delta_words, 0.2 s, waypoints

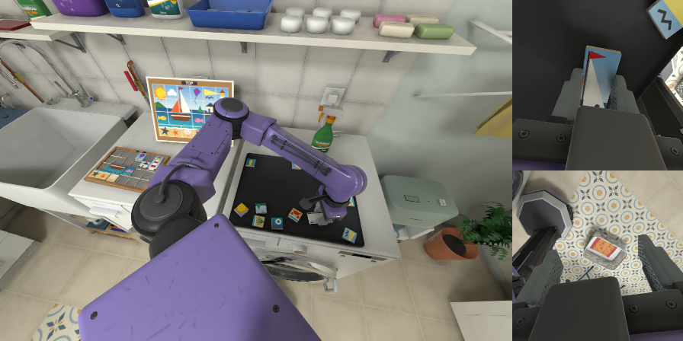R 519 146 -373, 0 100 0, 64 0 -77, 94. L 218 571 247, 0 100 0, 7 0 -100, 37. Base. Head 50 52. Camera 610, 0 79 61, 100 0 0

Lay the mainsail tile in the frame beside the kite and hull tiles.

R right 0 L left 8 up 36 away 9 ccw 1 close 10 B500500500 E499500
